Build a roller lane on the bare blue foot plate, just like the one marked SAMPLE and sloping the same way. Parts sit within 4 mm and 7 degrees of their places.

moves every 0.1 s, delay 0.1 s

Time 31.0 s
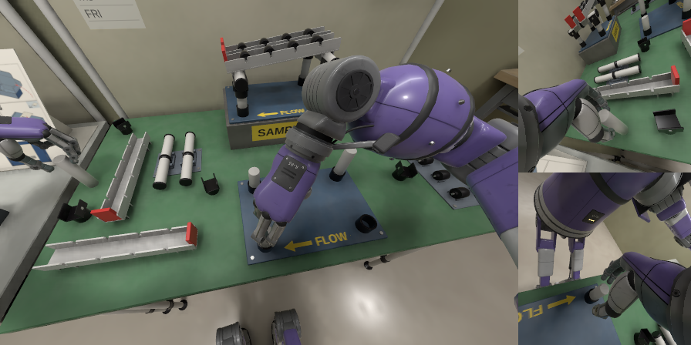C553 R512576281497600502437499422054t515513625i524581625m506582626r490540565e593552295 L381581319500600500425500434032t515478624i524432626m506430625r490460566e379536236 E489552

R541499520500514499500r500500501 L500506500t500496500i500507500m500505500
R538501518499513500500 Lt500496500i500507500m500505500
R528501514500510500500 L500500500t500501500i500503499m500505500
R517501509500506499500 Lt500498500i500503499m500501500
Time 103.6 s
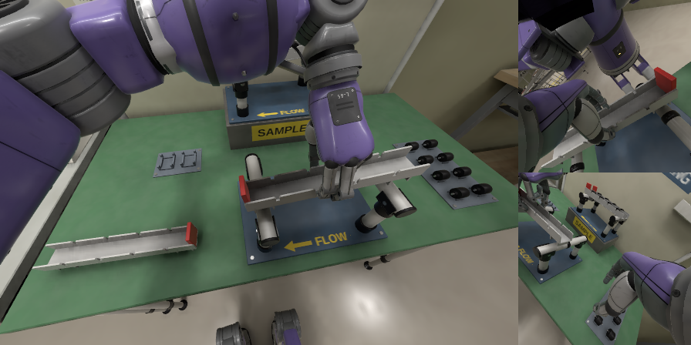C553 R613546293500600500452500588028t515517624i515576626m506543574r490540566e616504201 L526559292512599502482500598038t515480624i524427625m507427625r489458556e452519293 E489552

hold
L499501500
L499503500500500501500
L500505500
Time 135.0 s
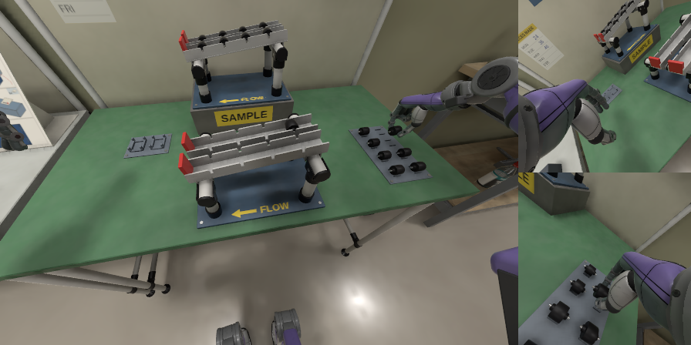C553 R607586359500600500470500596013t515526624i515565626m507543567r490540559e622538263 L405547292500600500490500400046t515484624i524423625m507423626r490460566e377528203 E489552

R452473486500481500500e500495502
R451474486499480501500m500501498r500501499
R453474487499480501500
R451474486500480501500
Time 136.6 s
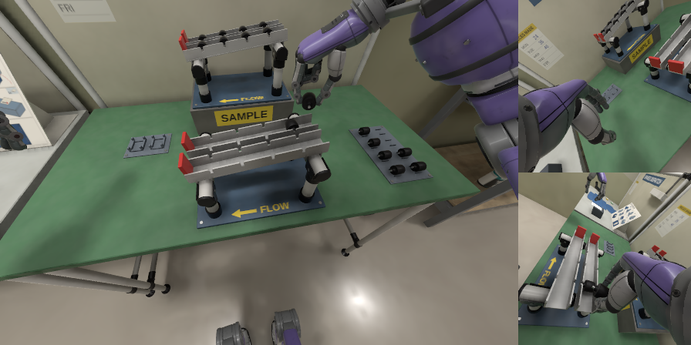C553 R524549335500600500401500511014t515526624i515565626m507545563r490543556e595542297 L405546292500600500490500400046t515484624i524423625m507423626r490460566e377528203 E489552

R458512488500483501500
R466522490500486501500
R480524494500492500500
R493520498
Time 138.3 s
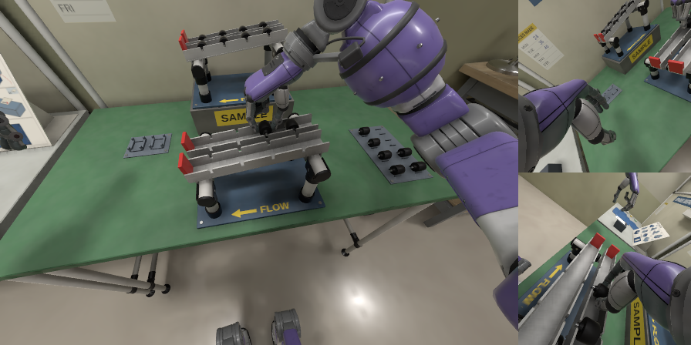C553 R504563330500600504401500485014t515526624i515565626m507545563r490543556e582550302 L405546292500600500490500400046t515484624i524423625m507423626r490460566e377528203 E489552

R500505500
R500504500
R500503500
R500501500
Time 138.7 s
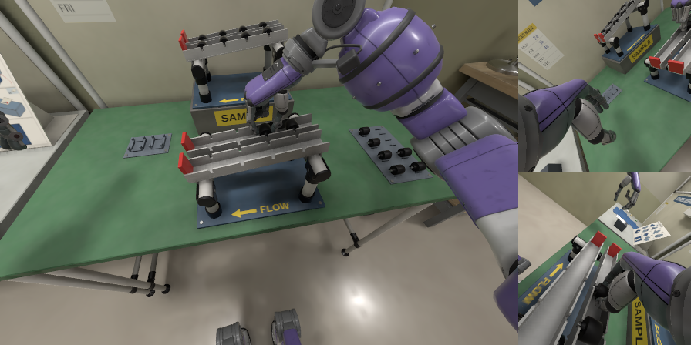C553 R504565330500600504401500485014t515526624i515565626m507545563r490543556e583551302 L405546292500600500490500400046t515484624i524423625m507423626r490460566e377528203 E489552

hold
hold
Rt502510498i501490497
R500499500t500503499i500497499
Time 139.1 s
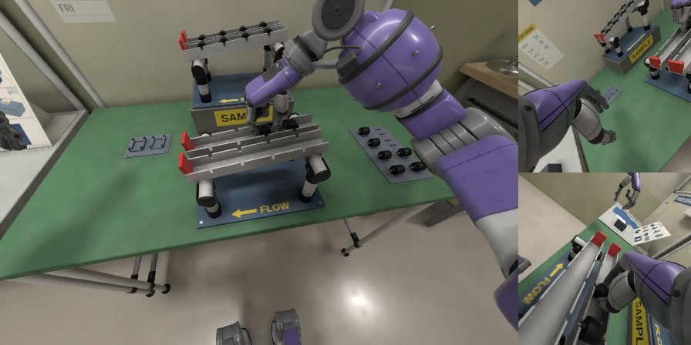C553 R504565330500600504401500485014t515526624i515565626m507545563r490543556e583551302 L405546292500600500490500400046t515484624i524423625m507423626r490460566e377528203 E489552

Rt500499500i500501500
Ri500501500
Rt500498500i500502500
Rt500498500i500502500
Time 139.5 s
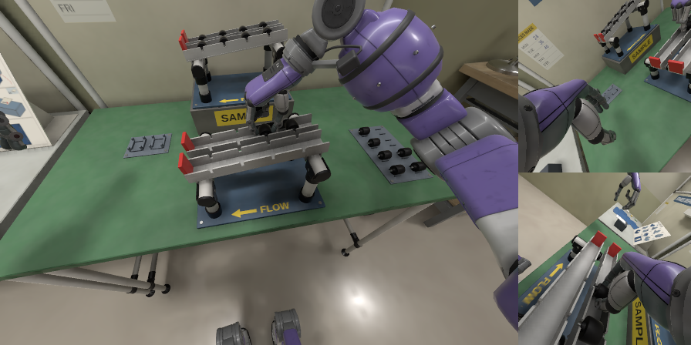C553 R504565330500600504401500485016t515525624i515567626m507545563r490543556e583551302 L405546292500600500490500400046t515484624i524423625m507423626r490460566e377528203 E489552

Rt500496500i500504500
Rt500498500i500504500m500499504r500499503
Rt500500499m500498507r500498506
Rt500501500i500501500m500498507r500497507
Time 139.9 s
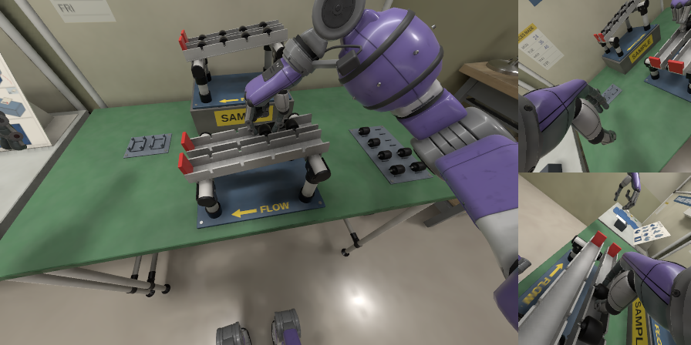C553 R504565330500600504401500485021t515522624i515571626m507545564r490543556e583551302 L405546292500600500490500400046t515484624i524423625m507423626r490460566e377528203 E489552

Rm500500506r500499505
Rm500501504r500500504
Ri500499500m500500502r500500503
Rm500500502
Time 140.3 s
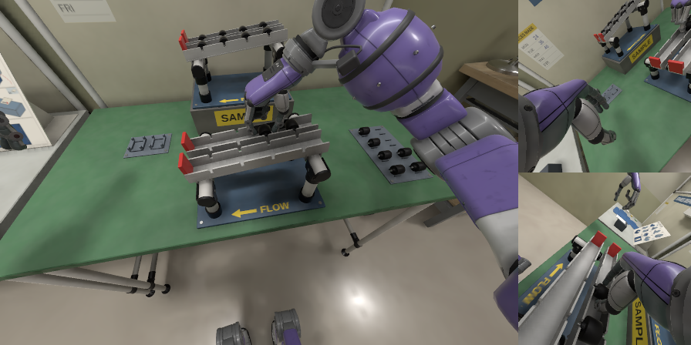C553 R504565330500600504401500485020t515522624i515572626m507543572r490541564e583551302 L405546292500600500490500400046t515484624i524423625m507423626r490460566e377528203 E489552

hold
hold
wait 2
R500486500t500496500i500504500e500490503
R503473501500501500500t500495500i500505500
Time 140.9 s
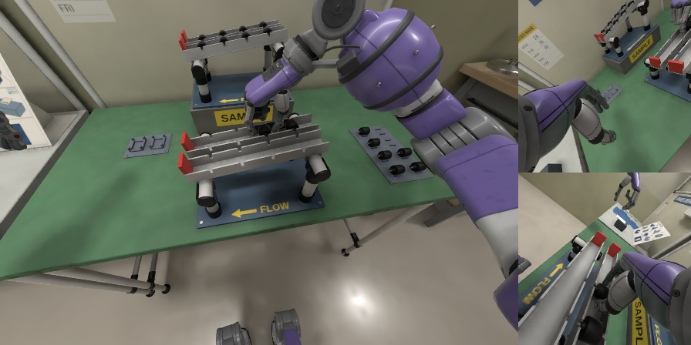C553 R504565330500600504401500485020t515523624i515571626m507543574r490540566e583551302 L405546292500600500490500400046t515484624i524423625m507423626r490460566e377528203 E489552

R514469506500506500500
R525474512499512500500
R534485516499516500500
R537495518500518500500
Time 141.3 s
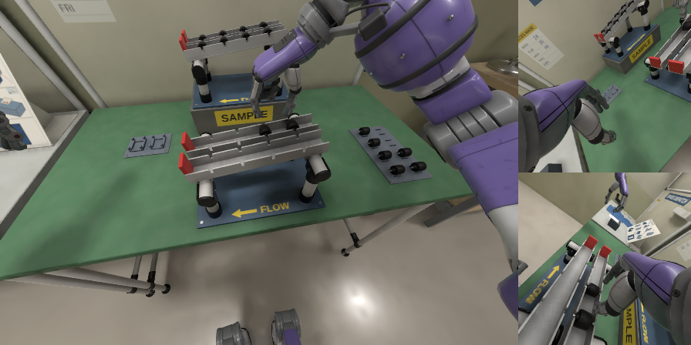C553 R510553333500600503400500495027t515518624i515576626m507543574r490540566e585545302 L405547292500600500490500400046t515484624i524423625m507423626r490460566e377528203 E489552

R538499519500519500500
R537500518500518500500
R538501518500518500500
R538502518499518500500
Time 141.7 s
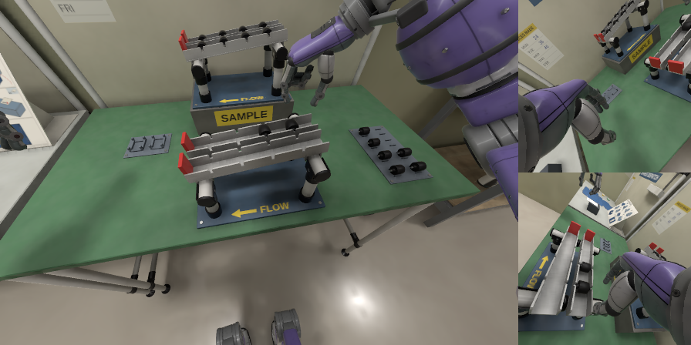C553 R526552341500600503402500522027t515518624i515576626m507543574r490540566e596543296 L405546292500600500490500400046t515484624i524423625m507423626r490460566e377528203 E489552

R538507518500518500500
R538513518500518500500
R538518518500518500500e519500480
R538523518500519500500e518499480
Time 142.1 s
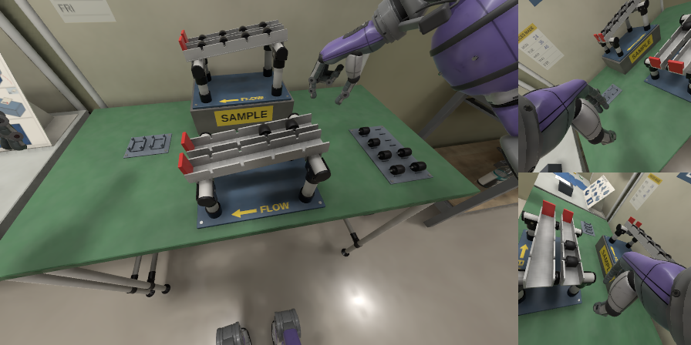C553 R542555348501600502412500547027t515518624i515576626m507543574r490540566e604543288 L405546292500600500490500400046t515484624i524423625m507423626r490460566e377528203 E489552

R538525518500519500500e516500481
R538526518500518500500e512501485
R539526518500518500500e511501485
R538525518500518500500
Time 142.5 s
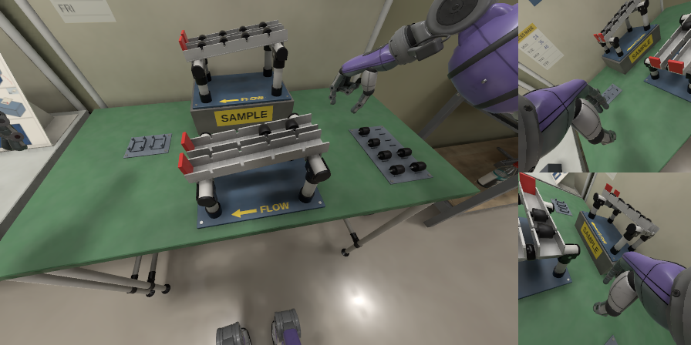C553 R559565356500600501428500570027t515518624i515576626m507543574r490540566e611543281 L405547292500600500490500400046t515484624i524423625m507423626r490460566e377528203 E489552

R538525518500518500500
R538525518500519500500
R538524518500518500500
R538525518500518500500
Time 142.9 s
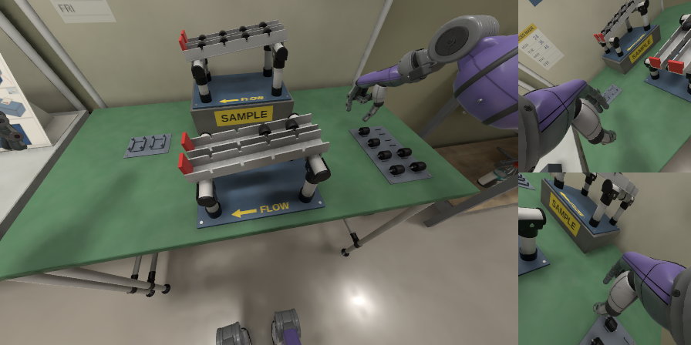C553 R576576364500600500450500587027t515518624i515576626m507543574r490540566e614544276 L405547292500600500490500400046t515484624i524423625m507423626r490460566e377528203 E489552

R537526518500518500500
R533524516501516499500
R524521512501512499500
R513515507500507500500
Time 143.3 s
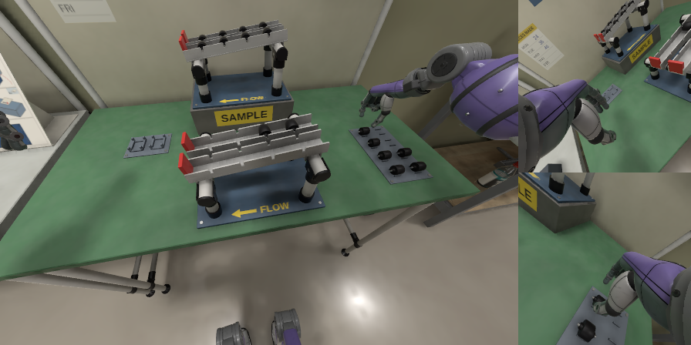C553 R592587372500600500474500597027t515518624i515576626m507543574r490540566e613547276 L405547292500600500490500400046t515484624i524423625m507423626r490460566e377528203 E489552

R506508503500503500500
hold
hold
hold
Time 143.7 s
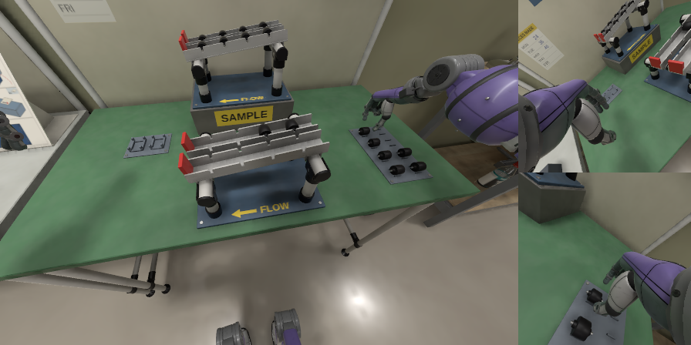C553 R595591373500600500480500598027t515518624i515576626m507543574r490540566e612548277 L405547292500600500490500400046t515484624i524423625m507423626r490460566e377528203 E489552

R499506500500501500500t500504500i500496500
R499512500t500507500i500494500
R500516500500501500500i500493500
R500517500t500505500i500493500
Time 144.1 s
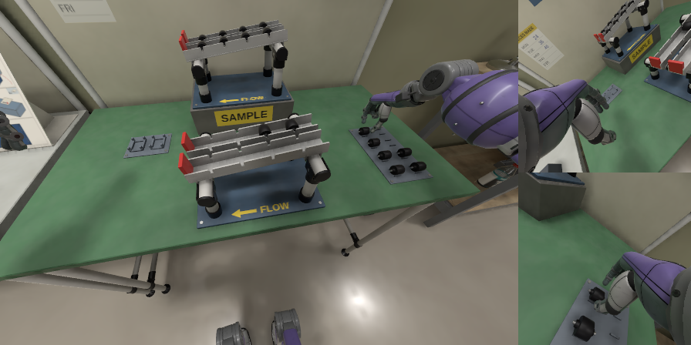C553 R595594373500600500481500598020t515523624i515571626m507543574r490540566e612549277 L405547292500600500490500400046t515484624i524423625m507423626r490460566e377528203 E489552

R500515500t500504500i500493500
R500509500t500504500i500493500
R500505500t500504500i500498499
R500503499t500503499i501493498
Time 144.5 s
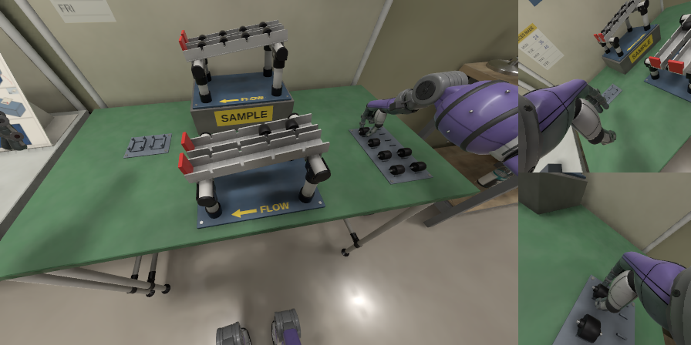C553 R595599374500600500482500598014t515526625i515566627m507543574r490540566e612551276 L405547292500600500490500400046t515484624i524423625m507423626r490460566e377528203 E489552

Rt501508498i502488497m500500498r500500498
Rt501513496i502484495m500500497r500500497
Rm500500497r500500497
Rm500500497r500500497
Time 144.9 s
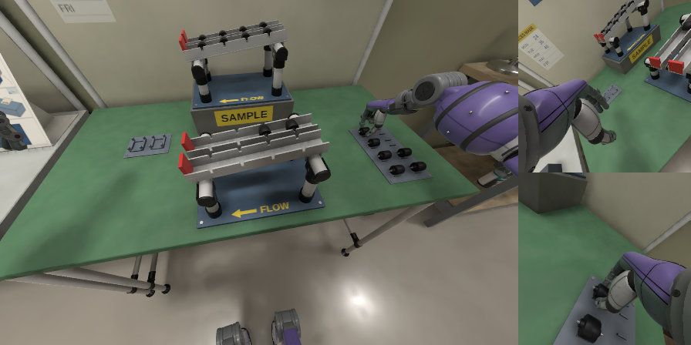C553 R595599374500600500482500598013t515527624i515565626m507544572r490540564e612551276 L405547292500600500490500400046t515484624i524423625m507423626r490460566e377528203 E489552

R500500499m500500497r500500497
R498488498500499500500t501512497m500500497r500500497
R493475496500497500500
R481466492500492500500i502485496m500500497r500501497e505486499
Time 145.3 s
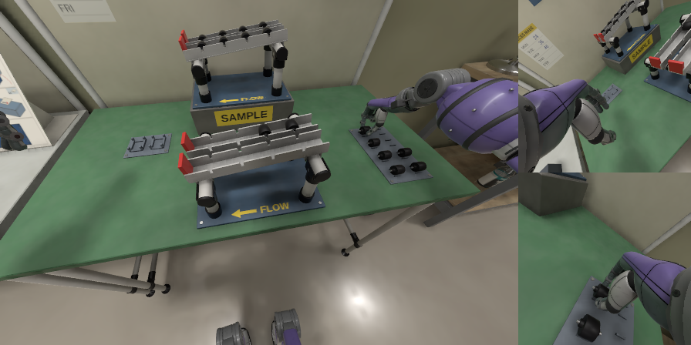C553 R595596373500600500481500598013t515527624i515565625m507544568r490540560e612550276 L405547292500600500490500400046t515484624i524423625m507423626r490460566e377528203 E489552

R469466487500487500500
R463468484500484500500m500500497r500501498
R460469483499483500500
R460470482499483500500i502486496m500501498r500501499
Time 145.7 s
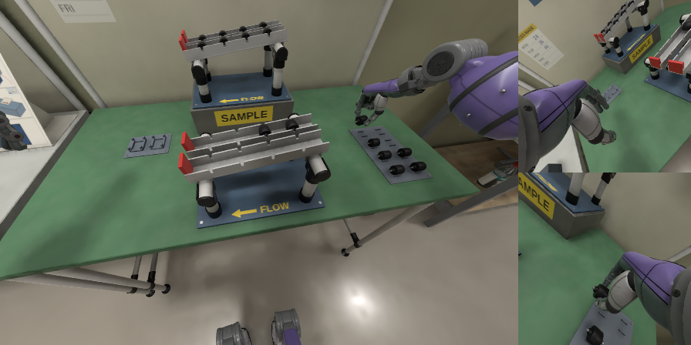C553 R581582367500600501462500593013t515526624i515565626m507544565r490541557e614545275 L405547292500600500490500400046t515484624i524423625m507423626r490460566e377528203 E489552

R458470482500483501500
R458469482500483501500
R458469482499482500500
R459470482499482500500
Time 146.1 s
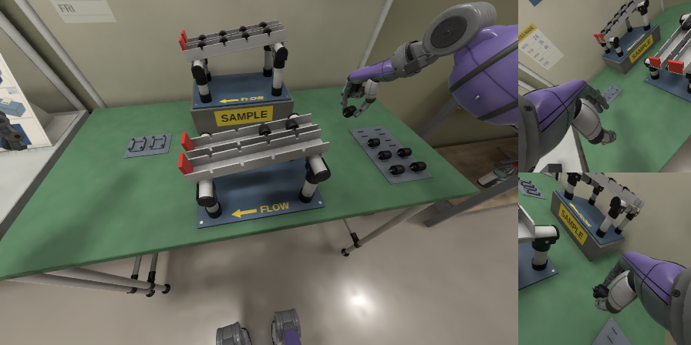C553 R564569359500600501440500580014t515526624i515565626m507545564r490542556e613544278 L405547292500600500490500400046t515484624i524423625m507423626r490460566e377528204 E489552

R460470483500483501500
R459470482500483501500e485493520
R459472483499483500500
R459475482499483500500
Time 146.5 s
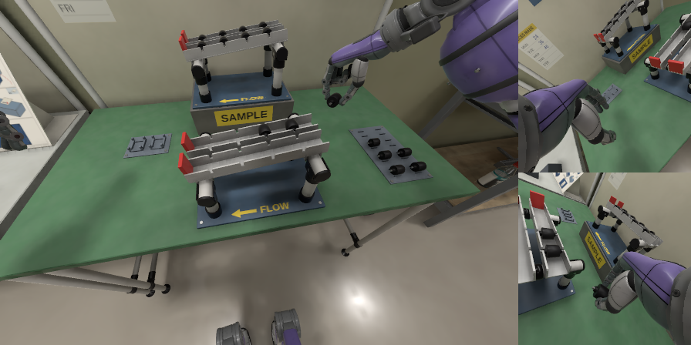C553 R546556352500600501422500562014t515526624i515565626m507545564r490542556e607542286 L405546292500600500490500400046t515484624i524423625m507423626r490460566e377528203 E489552

R458480482500482500500
R458489482500482500500
R456496481500481501500
R456500481500482501500
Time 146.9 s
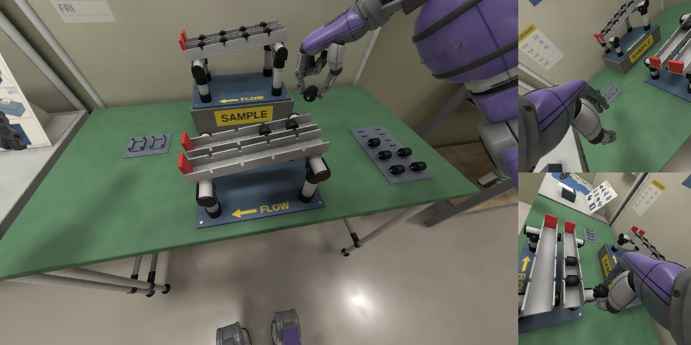C553 R528549344501600500408500539014t515526624i515565626m507545564r490542556e597541295 L405546292500600500490500400046t515484624i524423625m507423626r490460566e377528203 E489552

R456500480499482500500
R457501481499482500500
R456503481500481500500
R456505481500481500500
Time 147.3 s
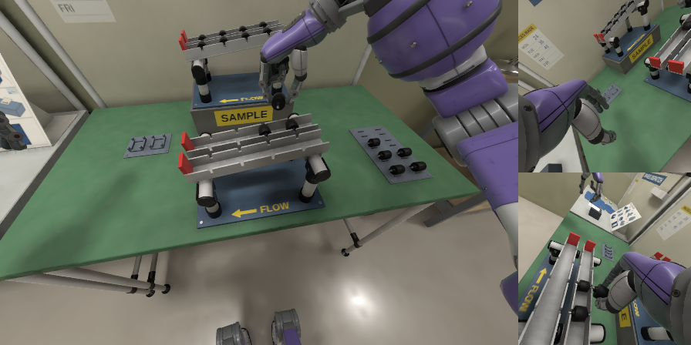C553 R509550335500600500401500512014t515526624i515565626m507545564r490542556e586543302 L405546292500600500490500400046t515484624i524423625m507423626r490460566e377528203 E489552

R457508481500482501500e470502512
R464517484500485501500
R472525487500488500500
R484525493500493500500
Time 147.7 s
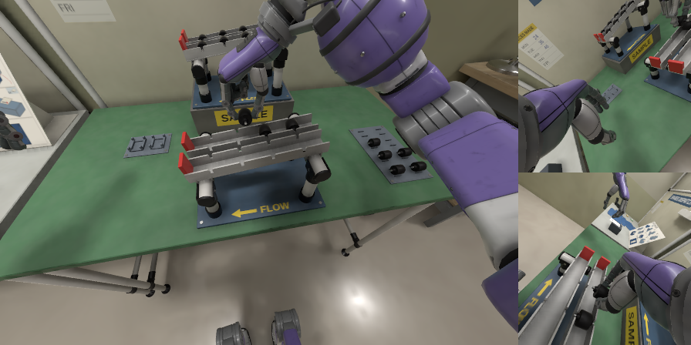C553 R492555328500600500401500487014t515526624i515565626m507545564r490542556e573544308 L405546292500600500490500400046t515484624i524423625m507423626r490460566e377528204 E489552

R494519498
R499511499
hold
hold
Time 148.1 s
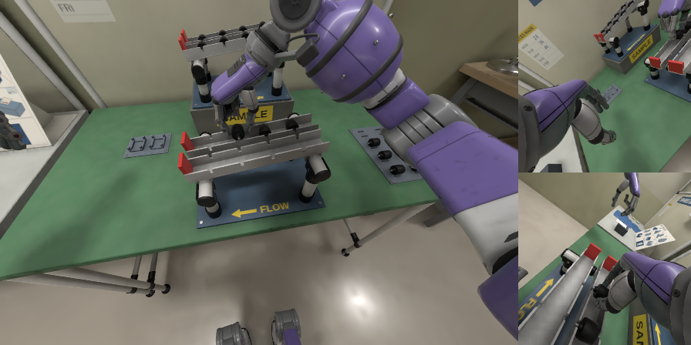C553 R489562326500600500401500483014t515526624i515565626m507545564r490542556e570549307 L405546292500600500490500400046t515484624i524423625m507423626r490460566e377528203 E489552

hold
R500501501500501501500
R499503502501502501500
R499504501502501500500
R499505500
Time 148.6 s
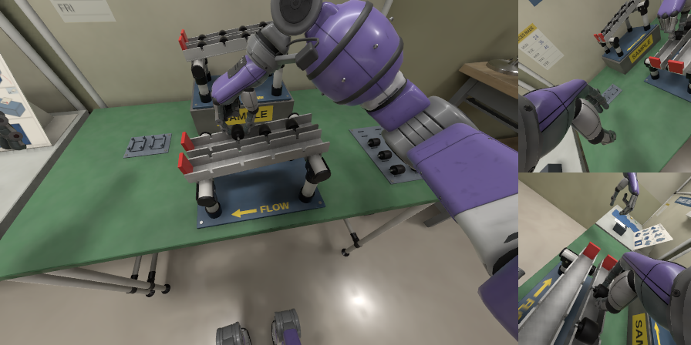C553 R488563327499600501401500485014t515526624i515565626m507545564r490542556e571550307 L405546292500600500490500400046t515484624i524423625m507423626r490460566e377528203 E489552

R500505500
R500506500
R500506500
R500505501
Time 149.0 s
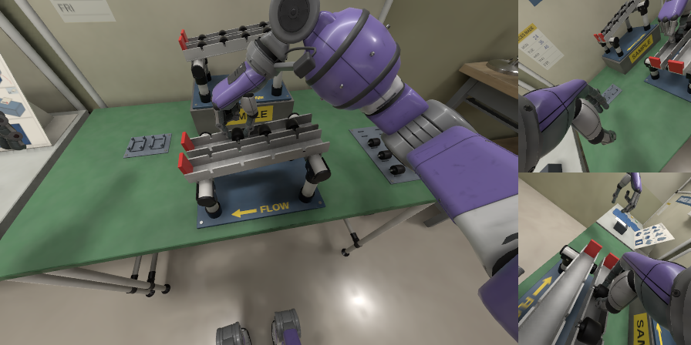C553 R488565327500600502401500485014t515526624i515565626m507545564r490542556e571551307 L405546292500600500490500400046t515484624i524423625m507423626r490460566e377528203 E489552

R500504500
R500502500500501500500
hold
hold
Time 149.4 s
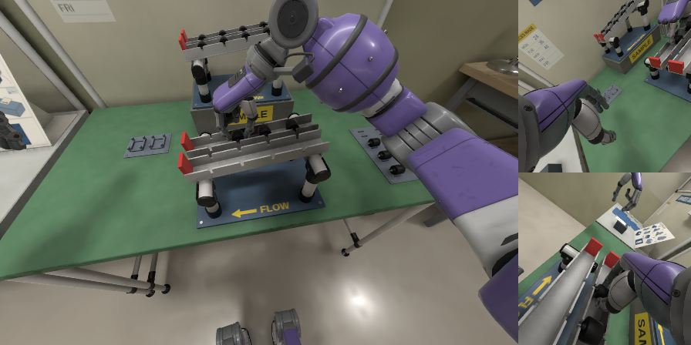C553 R488566327500600502401500485014t515526624i515565626m507545564r490542556e571552306 L405546292500600500490500400046t515484624i524423625m507423626r490460566e377528203 E489552

hold
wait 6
Ri502487497m500500499r499501499
Rt500506499i501494499r500501500
Rt500499500i500500499m500500501r500499500
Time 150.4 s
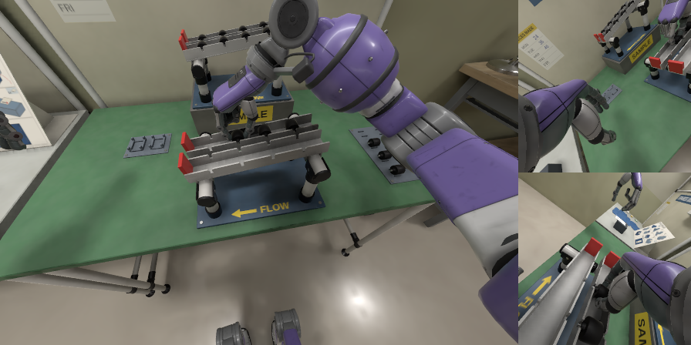C553 R488566327500600502401500485014t515526624i515565626m507545563r490543556e571552306 L405546292500600500490500400046t515484624i524423625m507423626r490460566e377528203 E489552

Ri500501500m500500501r501499501
R500500500t500499500i500501500
Rt500498500i500502500
Rt500497500i500503500
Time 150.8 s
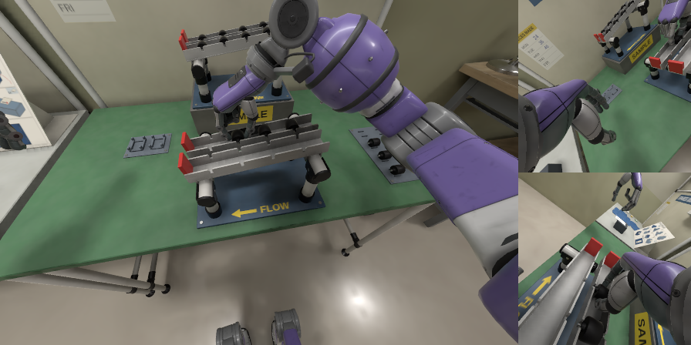C553 R488566327500600502401500485017t515524624i515567626m507545564r491542557e571552306 L405546292500600500490500400046t515484624i524423625m507423626r490460566e377528203 E489552

Rt500497500
Rt500499500i500503500m500499504r500499503
Rt500501500m499500506r499499505
Rm499500506r499499506
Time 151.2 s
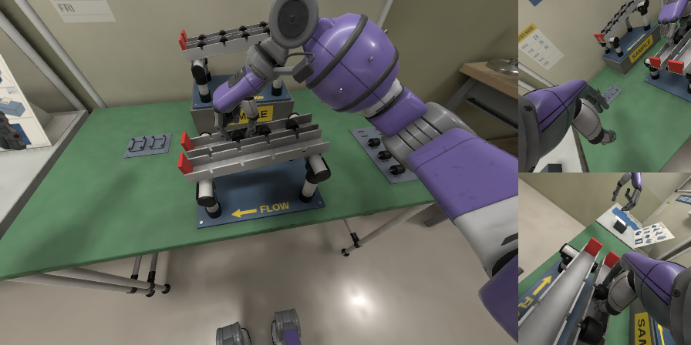C553 R488566327500600502401500485021t515522624i515570626m507544566r491541559e571552306 L405546292500600500490500400046t515484624i524423625m507423626r490460566e377528203 E489552

Rm500500502r500499505
Rm500500502r500499504
Rm500500502
Ri500499500
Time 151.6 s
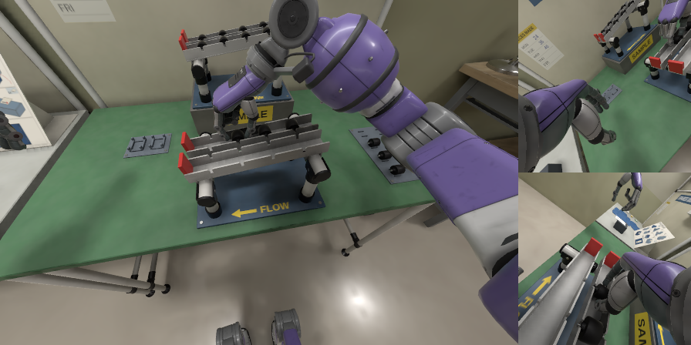C553 R488566327500600502401500485020t515523624i515572626m506544570r490540565e571552306 L405546292500600500490500400046t515484624i524423625m507423626r490460566e377528203 E489552

Rm500500502
Rm500500502
Rm500500502
R500499500t500499500i500500499
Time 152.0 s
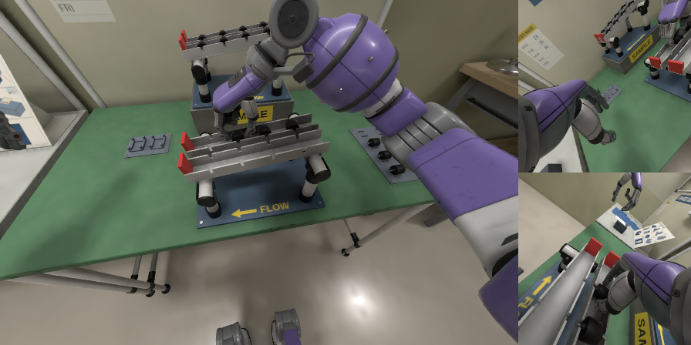C553 R488566327500600502401500485020t515523624i515571626m506544573r490540566e571552306 L405546292500600500490500400046t515484624i524423625m507423626r490460566e377528203 E489552

R501489500t500494500i500505500m500500501
R501475500
R512469504500505500500i500504500
R528471508500511500500
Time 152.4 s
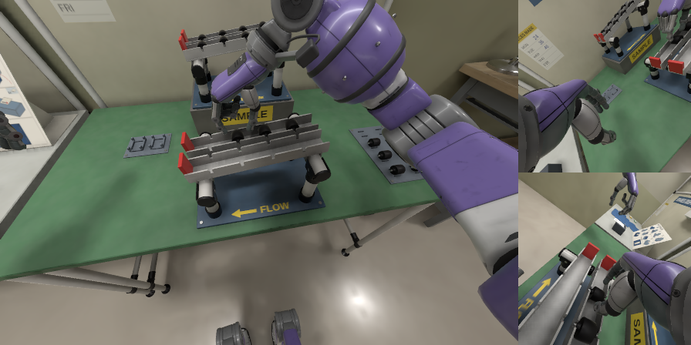C553 R489559327500600502401500486027t515518624i515575626m506544574r490540566e571549307 L405546292500600500490500400046t515484624i524423625m507423626r490460566e377528203 E489552

R540479511500516500500
R546489513500518500500
R547496514499519500500
R547498514499519500500
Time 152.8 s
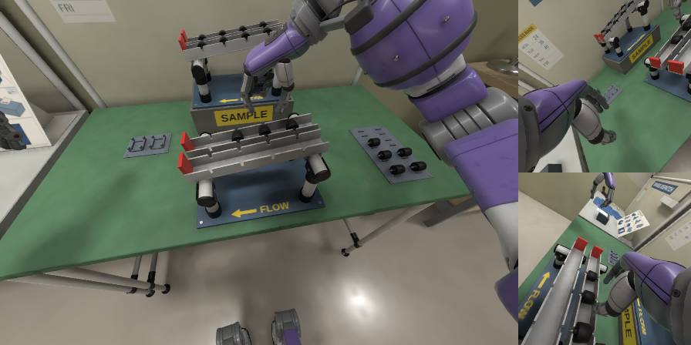C553 R506552332500600502401500510028t515517624i515576625m506544574r490540566e582545304 L405546292500600500490500400046t515484624i524423625m507423626r490460566e377528203 E489552

R548499514500519500500e537494477
R548500513500519500500
R547500513499519500500
R546501513499518499500
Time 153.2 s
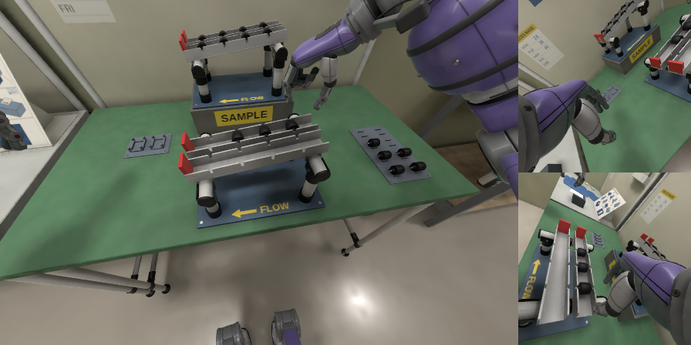C553 R527552338500600501408499539028t515517624i515576625m506544574r490540566e598543294 L405547292500600500490500400046t515484624i524423625m507423626r490460566e377528203 E489552

R547504514500518499500
R547511514500519500500
R546518513500519500500
R545525513500518500500
